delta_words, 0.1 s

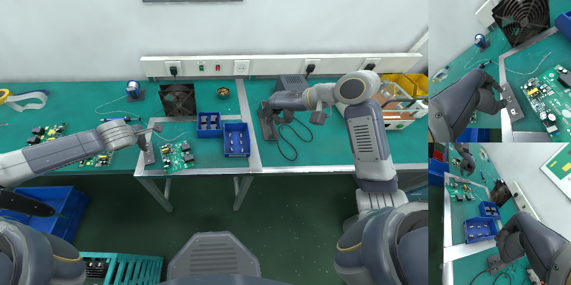R 185 411 378, -11 99 8, -78 -14 61, 0, tips 21 44 80, 17 46 124, 6 43 74, -10 40 66, -22 39 60. L -275 543 373, 0 100 0, 33 0 -94, 8, tips 15 -30 124, 16 -63 125, 6 -43 74, -10 -40 66, -22 -39 60. Base. Head -2 54. Camera 604, 0 81 58, 100 0 0

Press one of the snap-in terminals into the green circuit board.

Rt500500500i499502500m500500500r500500501l500500501 L down 18 near 1 tipaway 0 open 1t500501500i499499500m500500500r500500500l500500500 B500500500
